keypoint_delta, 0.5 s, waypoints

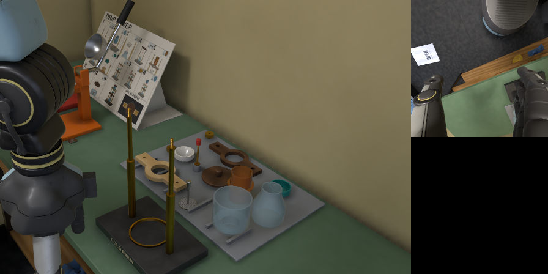R -182 504 471, 0 100 0, -23 0 97, 152, tips 0 -92 176, 30 90 178, 0 90 178, -30 90 178. Base. Camera 771, 3 51 86, 100 -6 0

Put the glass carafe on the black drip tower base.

R503502501 B606500500
